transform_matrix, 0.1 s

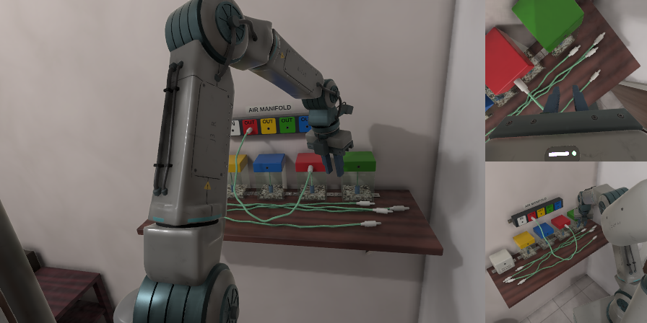R 605 -2 147, 26 -6 -96, -26 -97 -1, 25. Camera -108 -260 459, 73 59 -33, 59 -80 -12
matrix: 0.932 -0.256 0.256 0.605 -0.249 -0.967 -0.060 -0.002 0.263 -0.008 -0.965 0.147; gripper: 0.025

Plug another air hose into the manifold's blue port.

matrix: 0.882 -0.404 0.242 0.604 -0.389 -0.915 -0.107 -0.022 0.265 0.000 -0.964 0.139
